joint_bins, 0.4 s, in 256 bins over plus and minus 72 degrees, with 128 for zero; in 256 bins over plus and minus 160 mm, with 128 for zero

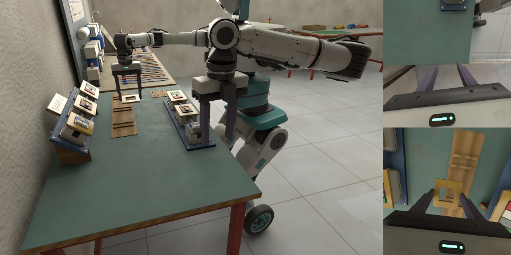R joints 88 38 -82 86 -93 96 -33, 524 -214 96, 0 0 -100, 99 -17 0, 83. L joints 116 72 -102 97 -80 102 -66, 428 421 187, 0 0 -100, -100 3 0, 62. Torso joints 267. Base. Camera 720 860 508, -38 -78 -49, -90 44 -1

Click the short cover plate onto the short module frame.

129 111 129 142 130 130 159 146 128 128 128 128 128 128 128 123 128 128 128 128
